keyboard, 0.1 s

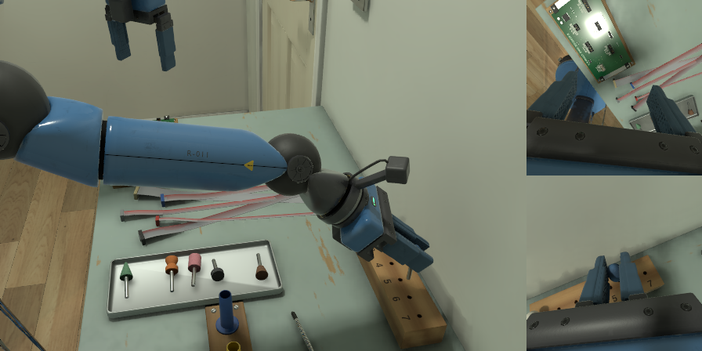R 206 485 484, 78 62 -6, -7 0 -100, 18. L -214 360 854, 2 100 1, 87 -1 -49, 94. Base. Camera 596, 0 59 81, 100 0 0

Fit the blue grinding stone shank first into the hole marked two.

R> a3 r1 w20 q2 x18
